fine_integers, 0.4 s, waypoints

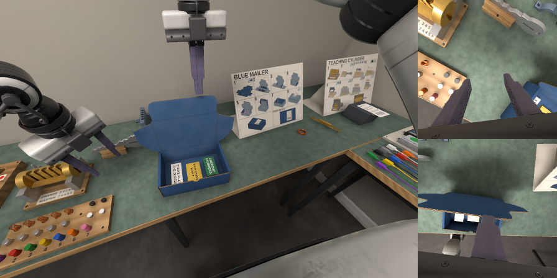R 528 -92 1162, 0 -1 -100, -3 -100 1, 0. L 470 218 995, 18 -1 -98, 69 -71 14, 63. Base. Head -15 45. Camera 148 -21 1343, 68 -18 -71, -26 -97 0
52835,-9241,116188,31358,-466,57,0,46996,21784,99519,28238,11540,2481,6314,0,0,0,-2627,7865

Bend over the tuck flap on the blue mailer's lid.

52860,-9290,116166,31369,-463,53,0,52831,17942,101632,26363,15193,354,6314,-3,-1,0,-2622,7863
